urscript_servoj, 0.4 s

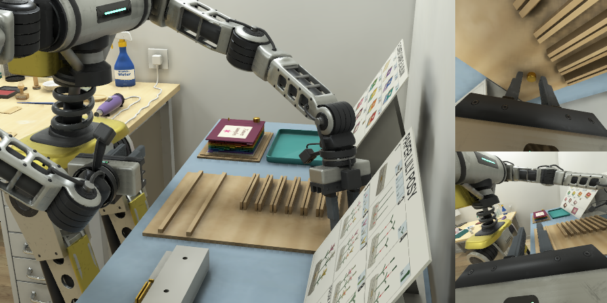R joints 80 81 -119 102 -3 78 -128, 283 -228 204, -20 98 0, 98 20 0, 24. L joints 71 -4 -94 28 -95 58 -6, 606 8 16, 19 -16 -97, 63 77 0, 34. Torso joints 458. Base. Camera 853 -1041 585, -40 84 -36, 91 42 -1
servoj([1.3960, 1.4109, -2.0773, 1.7873, -0.0503, 1.3691, -2.2399]) # right
rq_move(199) # right
servoj([1.2447, -0.0746, -1.6442, 0.4951, -1.6581, 1.0113, -0.0986]) # left
rq_move(176) # left
set_torso([0.458])
set_base([0.000, 0.000, 0.0000])

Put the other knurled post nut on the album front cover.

servoj([1.3959, 1.4102, -2.0772, 1.7864, -0.0497, 1.3693, -2.2397]) # right
servoj([1.2380, -0.0818, -1.6479, 0.4833, -1.6645, 0.9947, -0.0839]) # left
set_base([0.000, 0.000, 0.0001])
